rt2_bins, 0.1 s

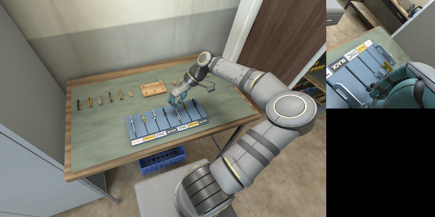R 410 -63 82, -2 6 -100, -1 100 6, 2, tips 13 32 105, 20 48 105, 5 47 105. Base. Camera 10 134 623, 58 -20 -79, -32 -95 0

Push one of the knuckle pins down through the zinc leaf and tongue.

0 128 128 124 128 128 128 255 128 128 128 128 128 128 128 128 128 128 128 128
